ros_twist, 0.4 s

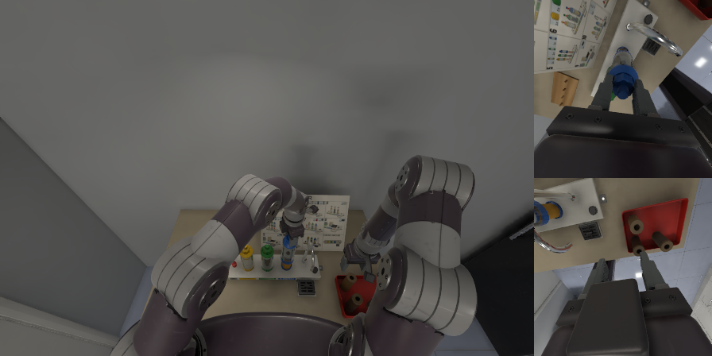R 333 -304 273, 0 0 -100, 0 -100 0, 59. L 438 -90 281, -1 0 -100, -96 -29 1, 36. Base. Camera 25 -2 1016, 71 1 -70, 1 -100 0

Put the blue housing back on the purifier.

right_twist: {linear: {x: 0.000, y: 0.000, z: 0.000}, angular: {x: 0.00, y: 0.00, z: 0.00}}
right_gripper: {position: 0.059}
left_twist: {linear: {x: -0.001, y: 0.000, z: -0.124}, angular: {x: 0.00, y: 0.00, z: 0.00}}
left_gripper: {position: 0.000}
cmd_vel: {linear: {x: 0.000, y: 0.000}, angular: {z: 0.000}}
